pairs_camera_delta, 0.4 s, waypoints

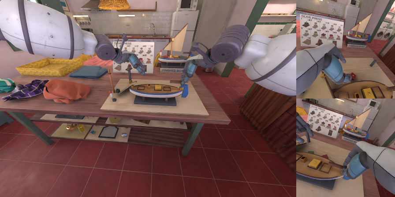R 196 -104 550, -27 69 67, 14 -67 73, 4, tips 21 38 153, 25 69 155, 9 56 79. L -33 -177 618, 67 58 46, 2 61 -79, 31, tips 22 -22 153, 22 -93 154, 8 -54 93. Base. Camera 412, 0 -80 -61

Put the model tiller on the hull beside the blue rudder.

R: position x=-1 y=+5 z=+5 rotation rx=+0.0 ry=+0.6 rz=-0.5 grip=-4 thumb thumb_x=+2 thumb_y=+13 thumb_z=-3 index index_x=+2 index_y=-13 index_z=-4 middle middle_x=+0 middle_y=+0 middle_z=+0 | L: position x=+0 y=+0 z=+1 grip=-1 thumb thumb_x=+0 thumb_y=+0 thumb_z=+0 index index_x=+0 index_y=+0 index_z=+0 middle middle_x=+0 middle_y=+0 middle_z=+0 | base forward=+0 left=+0 turn_left=+0.0
